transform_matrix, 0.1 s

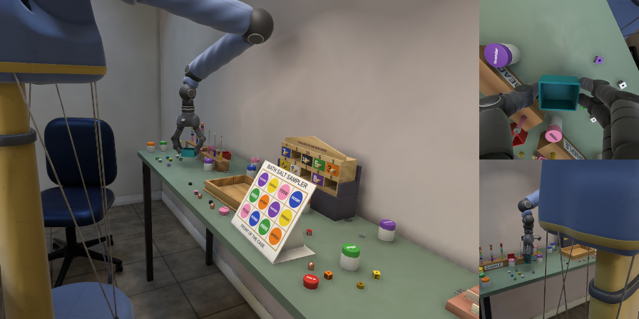R 557 -103 80, 2 -1 -100, -57 82 -2, 60, tips 0 -41 176, 15 41 178, -15 41 178. Base. Camera -338 -1343 442, 68 68 -26, 72 -70 4
matrix: -0.821 -0.570 0.022 0.557 -0.571 0.821 -0.007 -0.103 -0.014 -0.018 -1.000 0.080; gripper: 0.060; thumb: 0.000 -0.041 0.176; index: 0.015 0.041 0.178; middle: -0.015 0.041 0.178
base: 0.000 0.000 0.000

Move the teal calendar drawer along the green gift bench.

matrix: -0.871 -0.491 0.013 0.552 -0.492 0.871 -0.002 -0.092 -0.010 -0.008 -1.000 0.054; gripper: 0.045; thumb: 0.000 -0.028 0.173; index: 0.015 0.029 0.176; middle: -0.015 0.029 0.176
